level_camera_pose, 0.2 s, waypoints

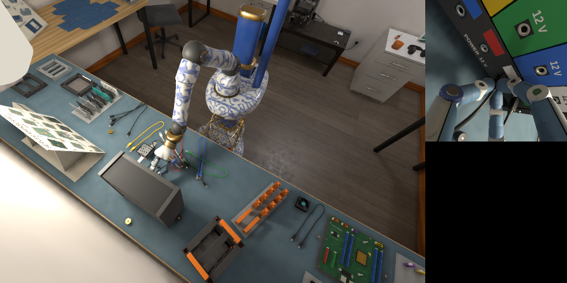R -218 884 349, -44 53 -72, -88 -42 22, 5, tips 0 -11 146, 8 5 145, -9 5 146. Base. Camera 953, 6 85 52, 100 -7 0
R446721337456553428412458522005t500500500i500500500m500500500 B500500500

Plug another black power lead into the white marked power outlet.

R446720339456553428412458522000t500504498i497498498m504498498
